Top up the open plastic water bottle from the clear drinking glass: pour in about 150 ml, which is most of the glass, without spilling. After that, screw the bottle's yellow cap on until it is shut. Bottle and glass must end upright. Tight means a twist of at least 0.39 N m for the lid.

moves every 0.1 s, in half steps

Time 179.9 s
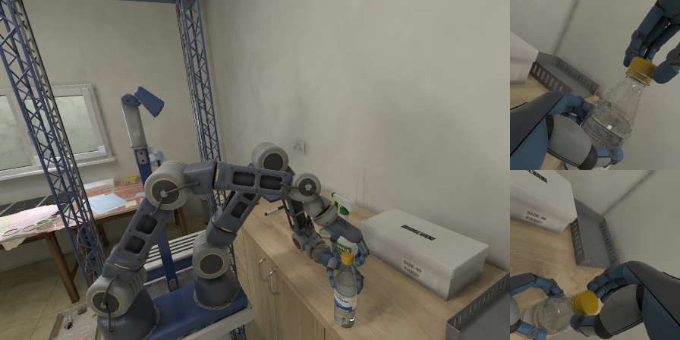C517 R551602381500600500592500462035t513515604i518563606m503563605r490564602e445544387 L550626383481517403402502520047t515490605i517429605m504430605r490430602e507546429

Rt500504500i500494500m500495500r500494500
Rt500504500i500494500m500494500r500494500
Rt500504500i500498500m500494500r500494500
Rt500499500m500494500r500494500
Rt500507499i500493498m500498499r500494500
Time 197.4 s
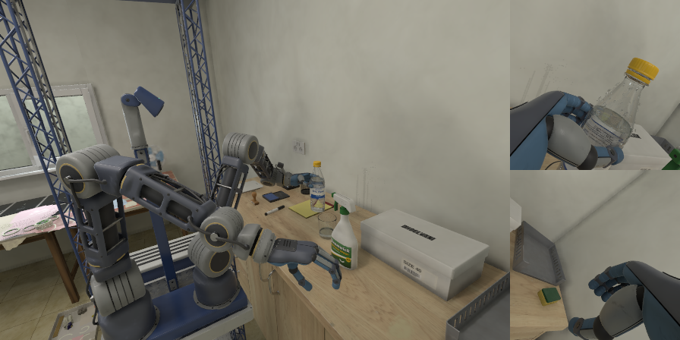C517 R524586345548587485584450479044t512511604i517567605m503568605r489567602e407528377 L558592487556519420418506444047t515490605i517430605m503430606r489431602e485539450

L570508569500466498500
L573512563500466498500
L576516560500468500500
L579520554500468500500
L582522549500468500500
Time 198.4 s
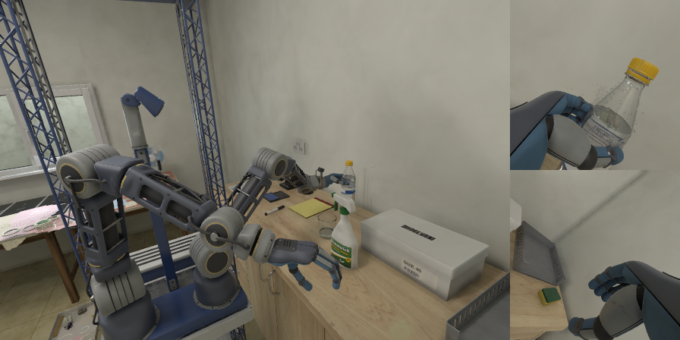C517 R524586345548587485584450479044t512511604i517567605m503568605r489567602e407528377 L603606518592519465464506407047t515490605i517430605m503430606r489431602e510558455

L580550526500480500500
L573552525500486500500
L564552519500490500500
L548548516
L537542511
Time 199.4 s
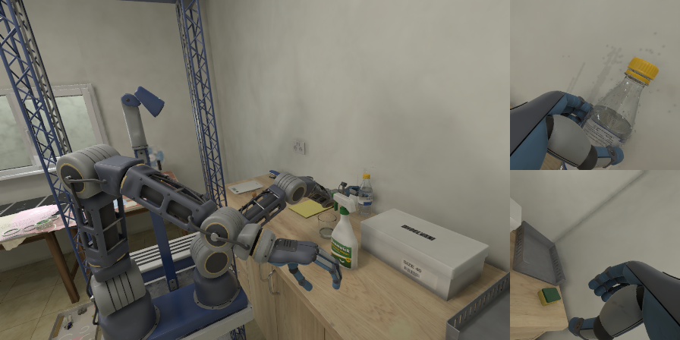C517 R525586345548587485584450479044t512511604i517567605m503568605r489567602e407528377 L626626526595519477475506403047t515490605i517430605m503430606r489431602e525583460

hold
L496500499t501474494i500515498m501509498r500503500
Lt500495500i500503500m500502500r500501500
L498500500t500502500i500498500m500498500r500498500
Lt500503500i500496500m500496500r500496500
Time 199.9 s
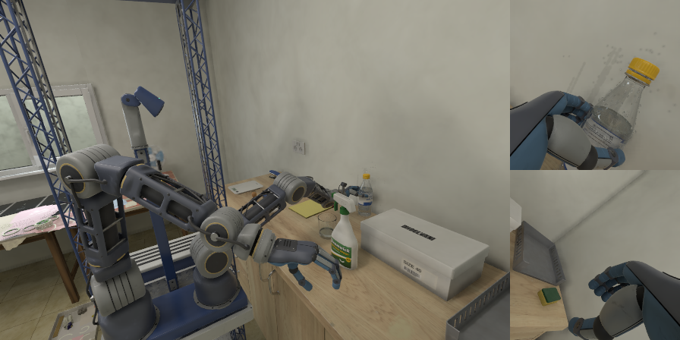C517 R524586345548587485584450479044t512511604i517567605m503568605r489567602e407528377 L626626525595519477475506403052t515493605i517429605m503429606r489430602e525583460

Lt500508499i500492500m500492500r500492500
Lt499519498i500482498m500480499r500480499
Lt498519497i501484498r500483500
Lt498510499i501491499m500490499r500490500
Lt499501500i501500501m500500499r500499500
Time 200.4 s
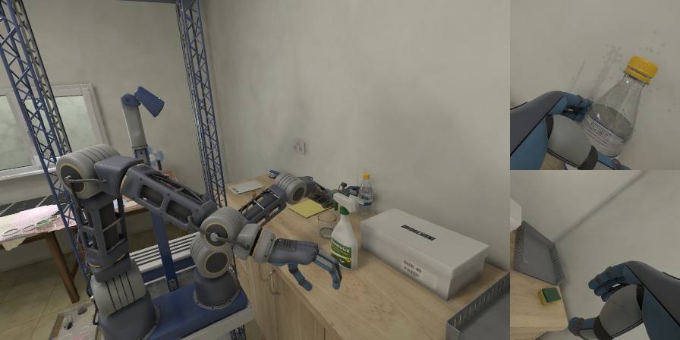C517 R524586345548587485584450479044t512511604i517567605m503568605r489567602e407528377 L626626525595519477475506403081t513512603i518410604m503409605r489410602e525583460

Li500503501m500503500
L491496504t500498501
L483494505
L470492508
L457490510
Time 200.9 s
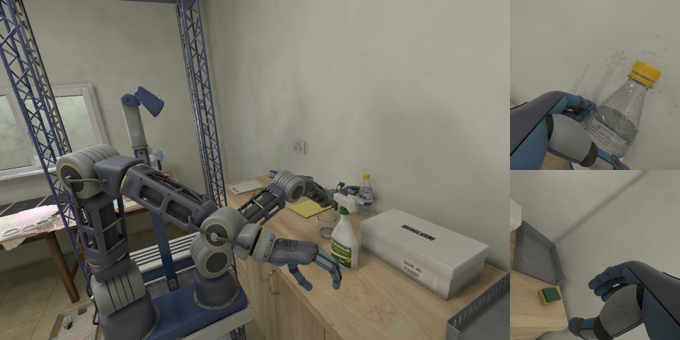C517 R524586345548587485584450479044t512511604i517567605m503568605r489567602e407528377 L623626526595519477475506403081t513509604i518413605m503412605r489412602e524581460

L446484514
L440480515e482466500
L433472517
L431464517
L431458517
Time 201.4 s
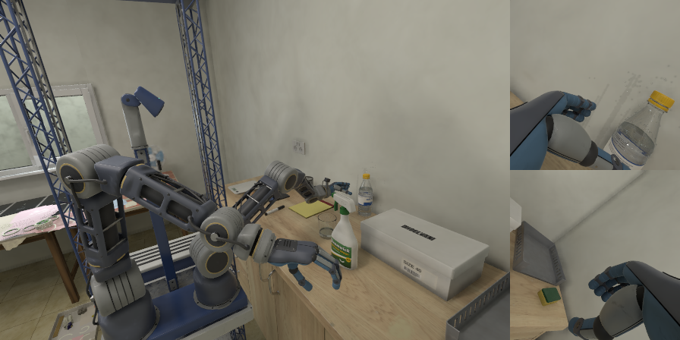C517 R524586345548587485584450479044t512511604i517567605m503568605r489567602e407528377 L606620530595519477475506403081t513509604i518413605m503412605r489412602e517570461

L440460513
L455470512
L472480507
L487490504
hold
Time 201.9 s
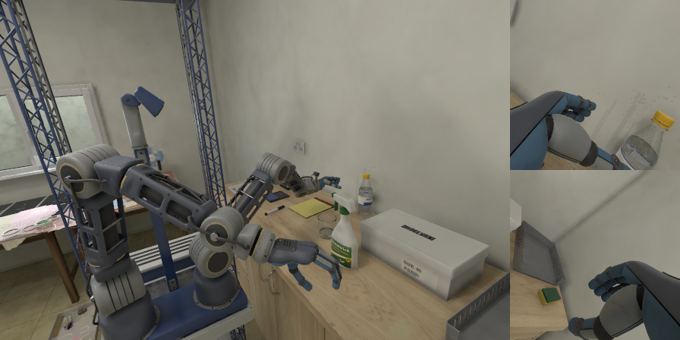C517 R524586345548587485584450479044t512511604i517567605m503568605r489567602e407528377 L596613533595519477475506403081t513509604i518413605m503412605r489412602e511563461

L498498502
hold
hold
hold
hold
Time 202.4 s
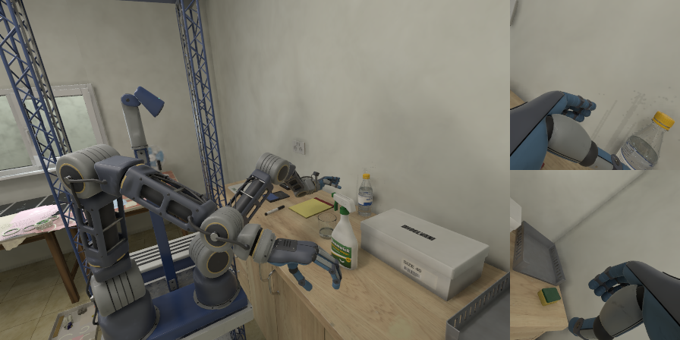C517 R524586345548587485584450479044t512511604i517567605m503568605r489567602e407528377 L596613533595519477475506403081t513509604i518413605m503412605r489412602e511563461

hold
hold
hold
hold
hold
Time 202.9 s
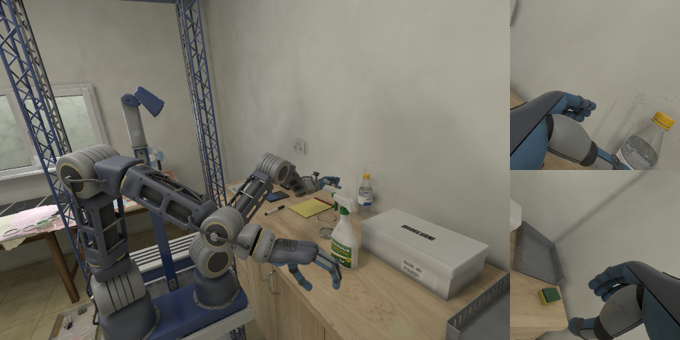C517 R524586345548587485584450479044t512511604i517567605m503568605r489567602e407528377 L596613533595519477475506403081t513509604i518413605m503412605r489412602e511563461

hold
hold
hold
hold
hold
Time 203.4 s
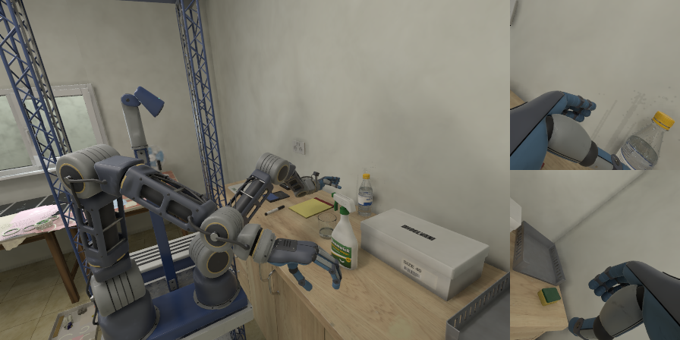C517 R524586345548587485584450479044t512511604i517567605m503568605r489567602e407528377 L596613533595519477475506403081t513509604i518413605m503412605r489412602e511563461

done
